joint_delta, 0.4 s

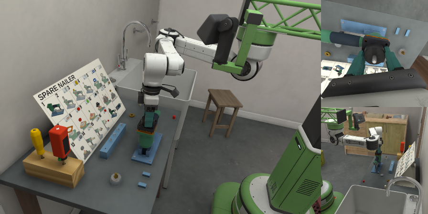R joints 17 93 -89 132 92 -89 91, 653 269 192, 1 1 -100, -40 92 0, 51. Torso joints 400. Base. Camera 465 900 657, 19 -83 -52, -95 -29 11

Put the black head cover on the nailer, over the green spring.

R496499497499498500502489 B500500500
